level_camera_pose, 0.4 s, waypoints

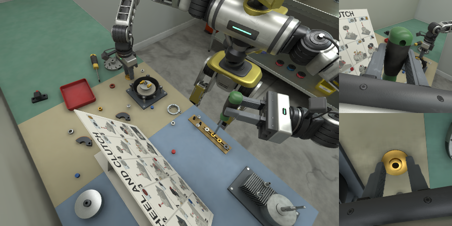R -172 578 609, 0 100 -1, -65 0 76, 34. L 165 313 235, -94 6 33, 33 0 94, 31. Base. Camera 594, 4 83 56, 100 -5 0
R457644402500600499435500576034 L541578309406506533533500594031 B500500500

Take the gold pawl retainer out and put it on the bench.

R457641402500600500435500576034 L541578309406506533533500594000
